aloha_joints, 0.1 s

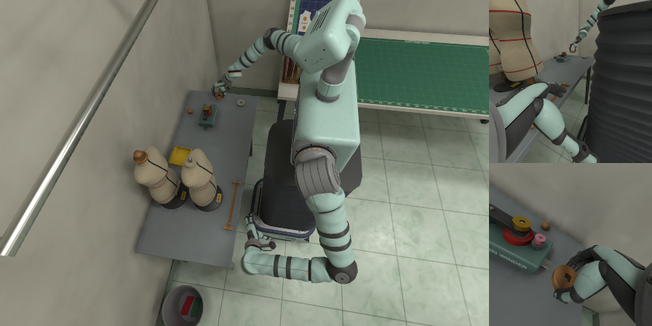R joints 46 64 -89 63 -122 6 -124, 499 -456 67, 3 17 -99, 98 -18 0, 43, tips 12 12 104, 18 67 105, 3 67 105. L joints -31 41 5 108 123 -92 -17, 143 295 128, -46 -49 -75, -73 68 0, 81, tips 12 24 95, 18 -102 96, 3 -102 98. Torso joints 327. Base. Camera 155 519 1134, 10 -45 -89, -99 -16 -2
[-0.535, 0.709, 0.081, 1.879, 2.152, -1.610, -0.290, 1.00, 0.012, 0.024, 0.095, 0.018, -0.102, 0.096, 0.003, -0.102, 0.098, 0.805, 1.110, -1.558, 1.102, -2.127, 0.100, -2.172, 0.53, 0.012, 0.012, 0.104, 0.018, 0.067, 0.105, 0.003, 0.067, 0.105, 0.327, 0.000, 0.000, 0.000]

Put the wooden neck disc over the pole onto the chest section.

[-0.534, 0.708, 0.080, 1.876, 2.152, -1.611, -0.291, 1.00, 0.012, 0.024, 0.096, 0.018, -0.102, 0.095, 0.004, -0.103, 0.098, 0.890, 1.213, -1.563, 1.288, -2.172, 0.200, -2.185, 0.35, 0.014, 0.032, 0.101, 0.018, 0.053, 0.103, 0.003, 0.060, 0.104, 0.327, 0.000, 0.000, 0.000]
